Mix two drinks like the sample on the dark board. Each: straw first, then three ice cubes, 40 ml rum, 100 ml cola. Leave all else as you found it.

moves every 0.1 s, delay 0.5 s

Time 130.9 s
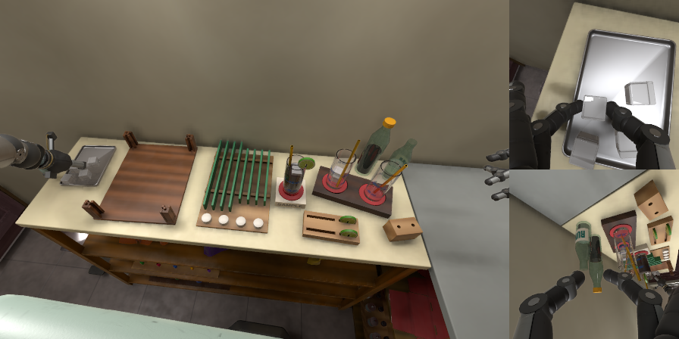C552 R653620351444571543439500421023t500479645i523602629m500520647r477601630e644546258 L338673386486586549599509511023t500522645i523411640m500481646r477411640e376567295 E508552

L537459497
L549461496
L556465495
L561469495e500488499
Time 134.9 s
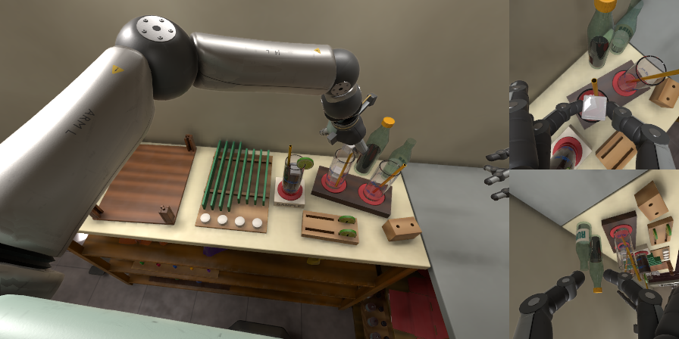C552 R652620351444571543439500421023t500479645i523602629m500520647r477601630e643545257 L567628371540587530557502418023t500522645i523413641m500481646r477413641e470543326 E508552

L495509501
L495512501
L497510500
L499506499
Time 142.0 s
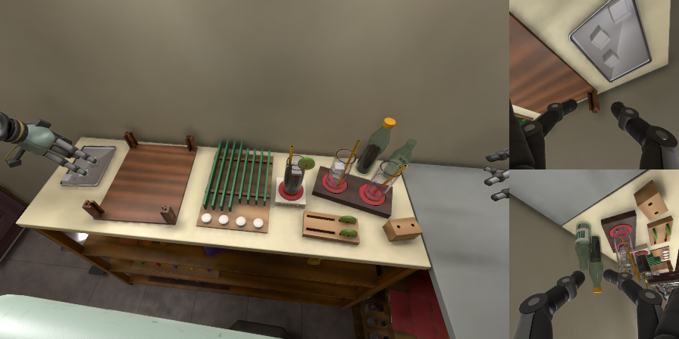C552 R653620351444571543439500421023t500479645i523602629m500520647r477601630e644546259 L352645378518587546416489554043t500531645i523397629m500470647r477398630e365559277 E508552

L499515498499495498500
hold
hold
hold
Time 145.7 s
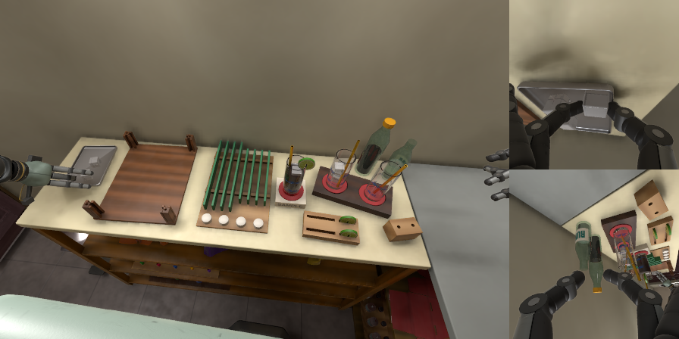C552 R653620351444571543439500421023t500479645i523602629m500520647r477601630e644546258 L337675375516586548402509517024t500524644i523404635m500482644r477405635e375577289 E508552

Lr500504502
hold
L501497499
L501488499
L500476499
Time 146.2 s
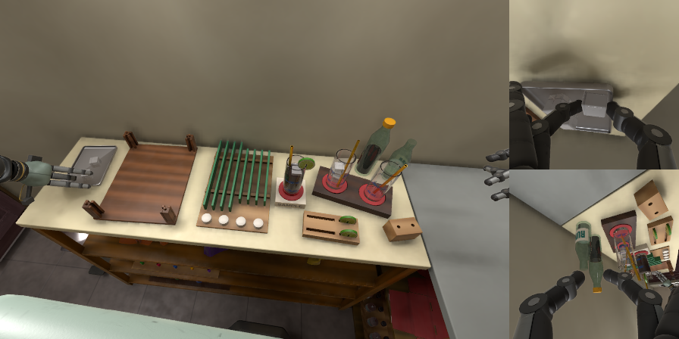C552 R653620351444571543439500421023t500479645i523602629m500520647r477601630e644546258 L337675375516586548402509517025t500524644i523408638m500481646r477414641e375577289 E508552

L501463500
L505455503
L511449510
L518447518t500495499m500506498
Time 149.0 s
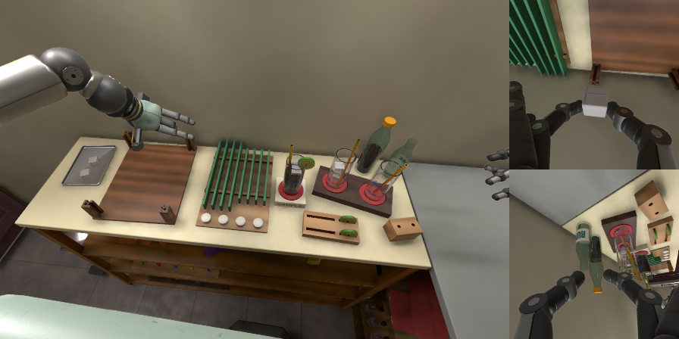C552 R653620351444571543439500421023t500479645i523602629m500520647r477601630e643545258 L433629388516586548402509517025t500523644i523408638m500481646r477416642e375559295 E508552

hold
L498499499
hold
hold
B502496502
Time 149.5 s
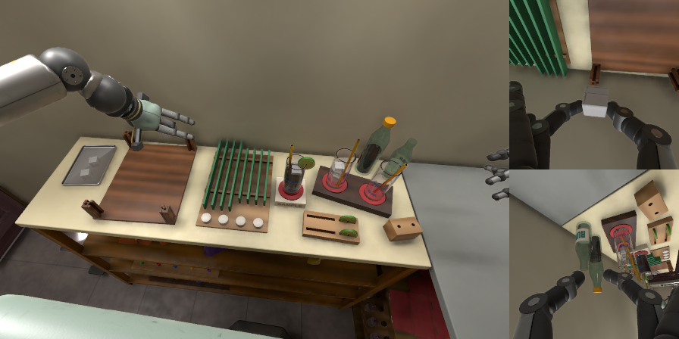C552 R653620351444571543439500421023t500479645i523602629m500520647r477601630e643545258 L433629388516586548402509517025t500523644i523408638m500481646r477416642e375559295 E508552

B506485506
B512470511
B516458516
B518453517
B518455516
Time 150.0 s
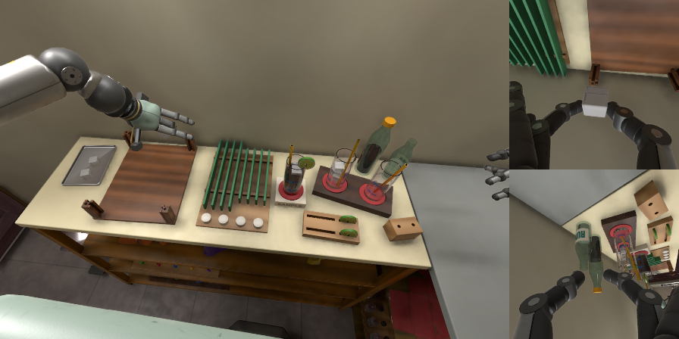C552 R653620351444571543439500421023t500479645i523602629m500520647r477601630e644545258 L432629388516586548402509517025t500523644i523408638m500481646r477416642e375559295 E508552

B515464513
B509478509
hold
hold
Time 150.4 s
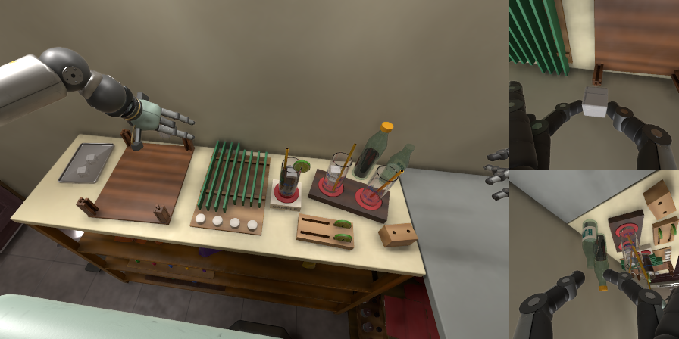C552 R654620351444571543439500421023t500479645i523602629m500520647r477601630e647546261 L433629389517586548402509517025t500523644i523408638m500481646r477416642e379559296 E508552

hold
hold
hold
hold
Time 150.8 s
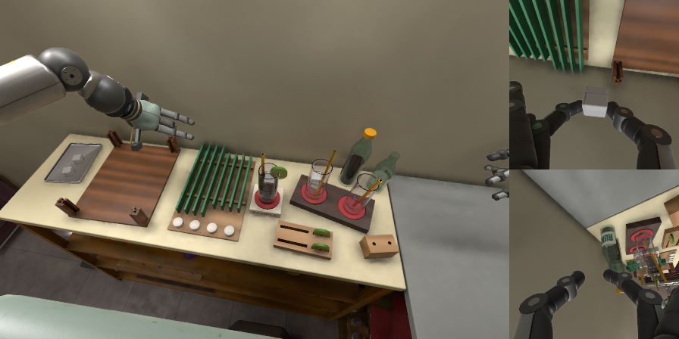C552 R651621351444571543439500421023t500479645i523602629m500520647r477601630e640545256 L431629388516586548402508517025t500523644i523408638m500481646r477416642e371559293 E508552

hold
hold
hold
hold
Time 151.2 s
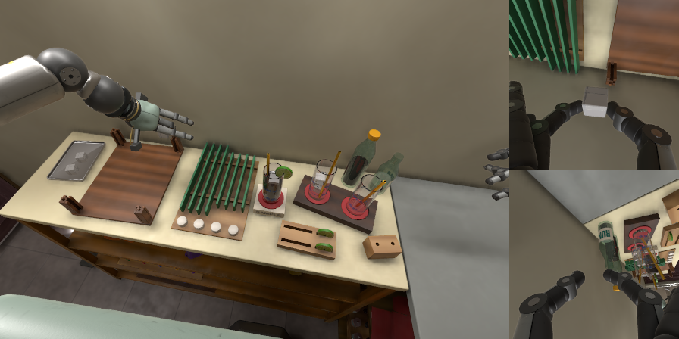C552 R653619351444571543439501421023t500479645i523602629m500520647r477601630e645546259 L433629388517586548402509517025t500523644i523408638m500481646r477416642e377559296 E508552

L499488499
L501477499500501500500
L504476498501505500500m500507498
L509481496501509499500m500506498
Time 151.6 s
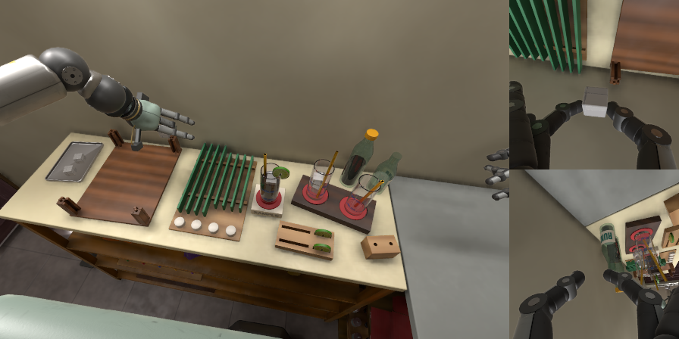C552 R653620351444571543439500421023t500479645i523602629m500520647r477601630e643545258 L432629388516586548402509517025t500523644i523408638m500481646r477416642e374559295 E508552

L521486492501514498500
L535489488502519498500
L550490485502522498500
L559491483502523498500
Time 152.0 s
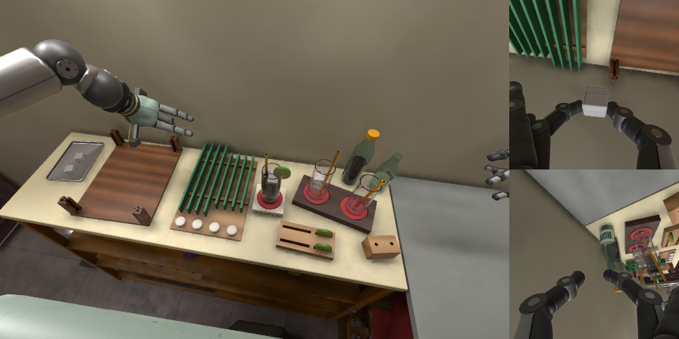C552 R653620351444571543439500421023t500479645i523602629m500520647r477601630e644545258 L433623388517586548402509518025t500523644i523408638m500481646r477416642e375557295 E508552

L564494482502523498500e517500520
L563496481502521498500
L563496481502520497500
L562497481502519497500
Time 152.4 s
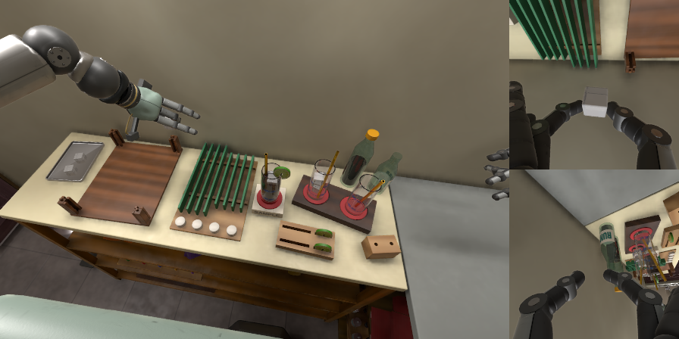C552 R653620351444571543439500421023t500479645i523602629m500520647r477601630e644545258 L448617384532584544411511544025t500523644i523408638m500481646r477416642e376557297 E508552

L563498481502519498500
L563499481502519498500e534502526
L564500481502519498500
L564500481502519498500
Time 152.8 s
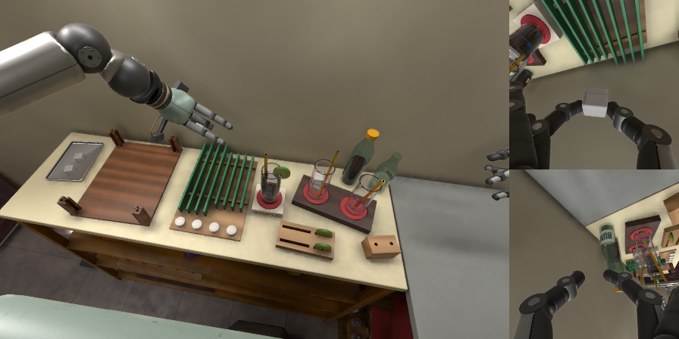C552 R653620351444571543439500421023t500479645i523602629m500520647r477601630e643545258 L472615378545582535428511568025t500523644i523408638m500481646r477416642e384557306 E508552

L563500482502519498500
L562501481502519497500
L562502481502519497500
L563504481502519498500e558499517
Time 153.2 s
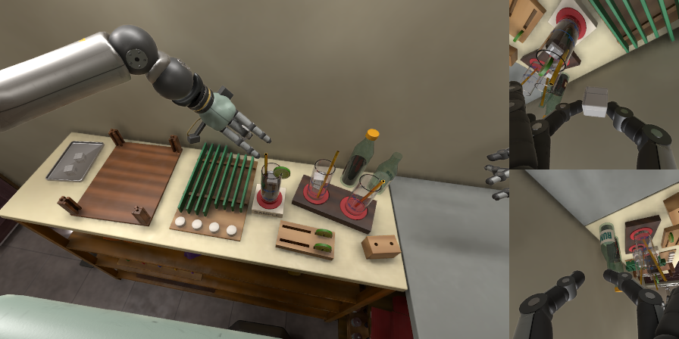C552 R653620351444571543439500421023t500479645i523602629m500520647r477601630e643545258 L501614370556580522450511586025t500523644i523408638m500481646r477416642e399558317 E508552

L564505482502520498500e562497513
L563505482502521497500m500507498e563496508
L562508481502522497500r500501501
L559510483503522498500
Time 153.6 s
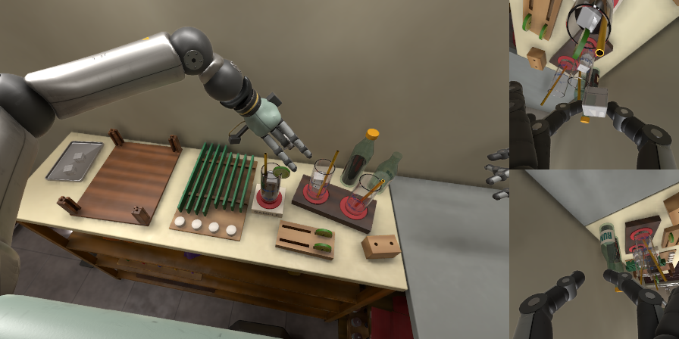C552 R653620351444571543439500421023t500479645i523602629m500520647r477601630e643545258 L532615361563577505481509598025t500523644i523408638m500481646r477416642e418560326 E508552

L551514485503522497500
L540516488503521497500t500495499m500508497
L521518493502515498500t500496499m500506498r500502501
L506516497501507499500r500501500
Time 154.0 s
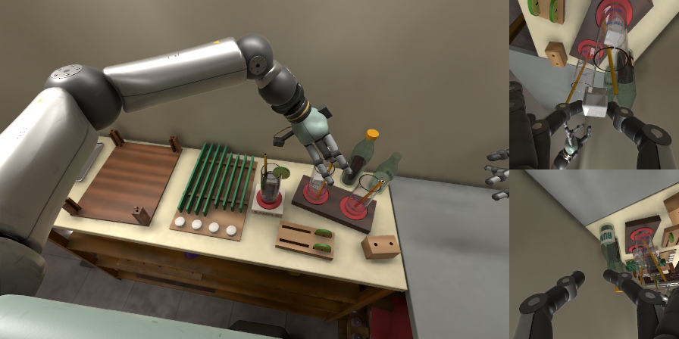C552 R653620351444571543439500421023t500479645i523602629m500520647r477601630e643545258 L557618355565576489509507599025t500523644i523408638m500481646r477416642e446559331 E508552

L498510499
Lr500499499
L498499499501500500500r500498499
hold
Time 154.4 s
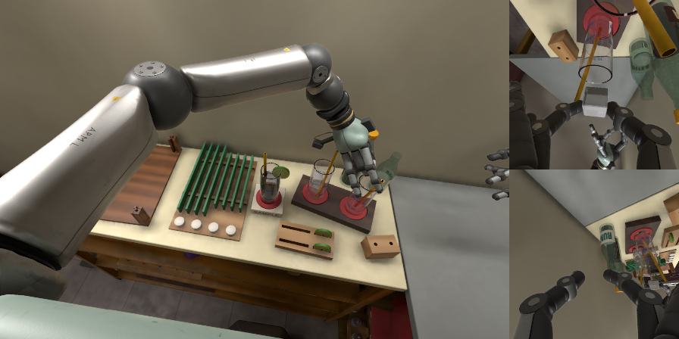C552 R652620351444571543439500421023t500479645i523602629m500520647r477601630e643545257 L578624349561574471540503592025t500524644i523408638m500481645r477417643e471557326 E508552

L499500498
L498504497
L496508497
L496509497
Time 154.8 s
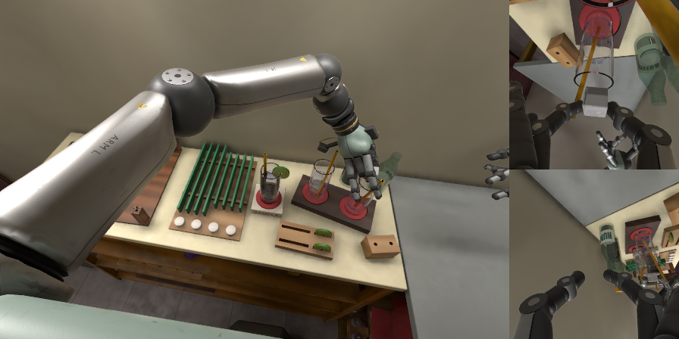C552 R652619351444571543439500421023t500479645i523602629m500520647r477601630e643545257 L578628349560574469543502590025t500524645i523408638m500481645r477417643e474558325 E508552

L497508498
L498505498
hold
hold
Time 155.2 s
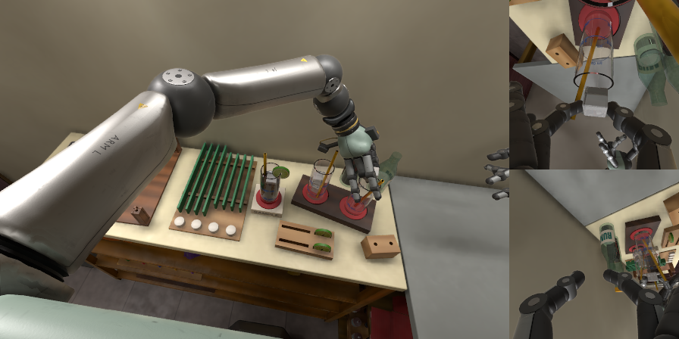C552 R652620351444571543439500421023t500479645i523602629m500520647r477601630e643545258 L578630348560574470544502590025t500524645i523408638m500481645r477416642e473559326 E508552

hold
hold
hold
hold
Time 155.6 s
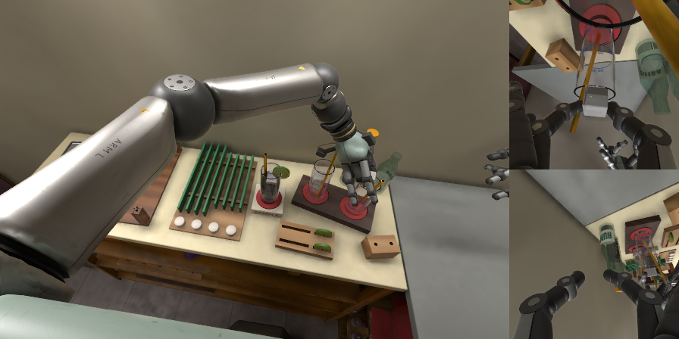C552 R652620351444571543439500421023t500479645i523602629m500520647r477601630e643545257 L578633348560574470544502590025t500524645i523408638m500481645r477416642e473561325 E508552

L499498498
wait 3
Lt500498500m500503499
Lt500499500m500501500
Lt500501500m500499500
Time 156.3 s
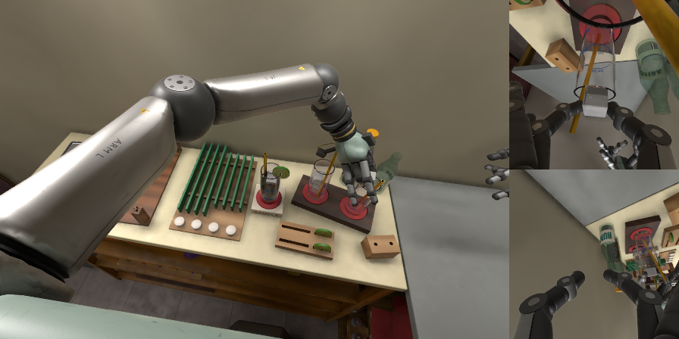C552 R652620351444571543439500421023t500479645i523602629m500520647r477601630e643545257 L578633348560574470543502590025t500524645i523408638m500481645r477416642e473561325 E508552

hold
Lt500501500m500499500
Lt500502500m500499500
Lt500506500i500497497m500494500r500494497
Li500493495m500492501r500489493
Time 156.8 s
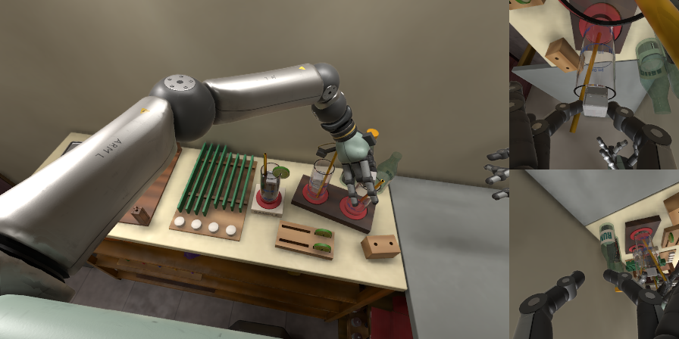C552 R652620351444571543439500421023t500479645i523602629m500520647r477601630e643545257 L578633348560574470544502590026t500524645i523408638m500480646r477416642e473561325 E508552

Li500493494r500487491
Li500492493r500488491
Li500494495r500491493
Lm500499500
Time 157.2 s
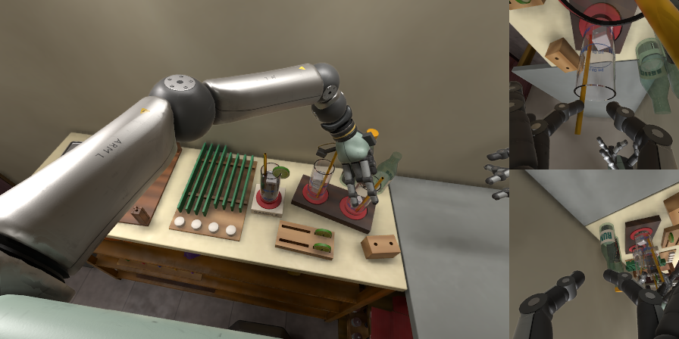C552 R652620351444571543439500421023t500479645i523602629m500520647r477601630e643545257 L578633348560574470544502590030t500526645i523408638m500479646r477415642e473561325 E508552

Lm500499500r500497497
hold
hold
L498487498t500501500m500499500r500499499
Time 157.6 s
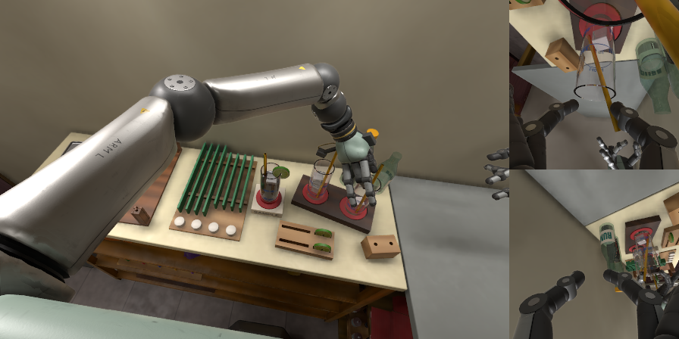C552 R652620351444571543439500421023t500479645i523602629m500520647r477601630e643545257 L578633348560574470543502590041t500531645i523398630m500472646r477399631e473561325 E508552

L498474499
L497462500499496500500m500499500
L495456502499491500500
L488458508498486501500
L479463515498483501500
L466470523498481501500
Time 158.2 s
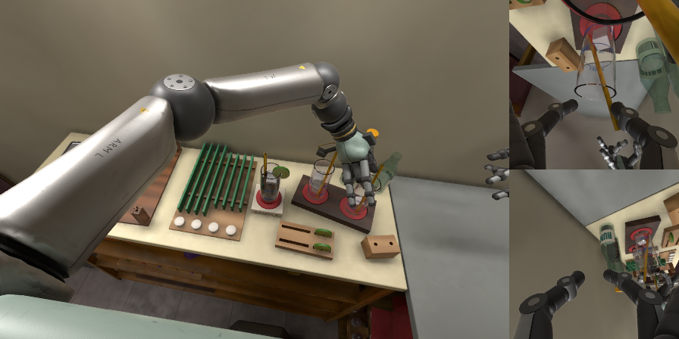C552 R652620351444571543439500421023t500479645i523602629m500520647r477601630e643545257 L578629348560574470543502590042t500531645i523397629m500471646r477398629e472558326 E508552

L454476527498481501500
L444481529498482501500
L440486528498484501500
L437490526498485501500
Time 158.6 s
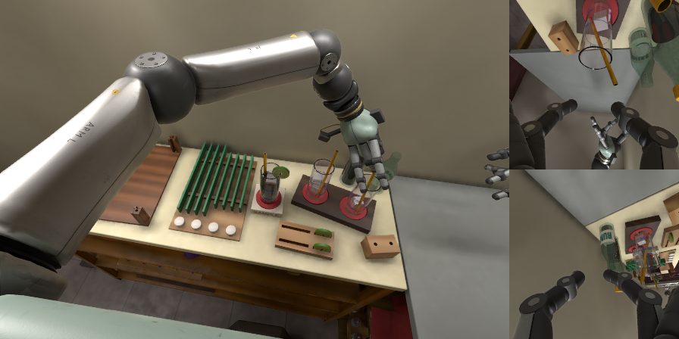C552 R652620351444571543439500421023t500479645i523602629m500520647r477601630e643545258 L573610352564574480525504597043t500531645i523397629m500471646r477398629e461553329 E508552

L436492524498486501500
L435494522499486502500e453497492
L434495521499487501500e454497488
L434495520499488501500e457498487
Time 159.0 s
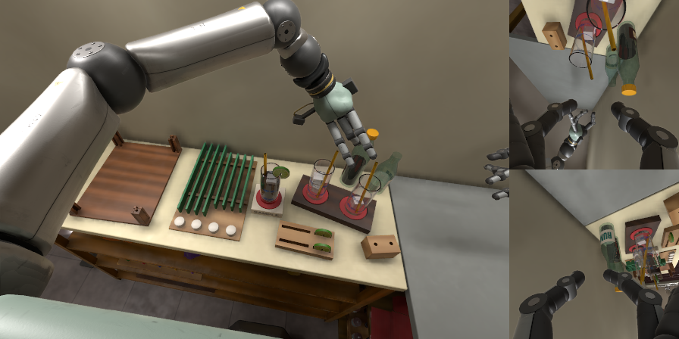C552 R652620351444571543439500421023t500479645i523602629m500520647r477601630e643545257 L555603363566575494501507600043t500531645i523397629m500470646r477398629e439552331 E508552

L433497519498488501500e460499485
L432498517498489501500e462498482
L433496516499489501500e464499482
L432499514499489501500e467499479
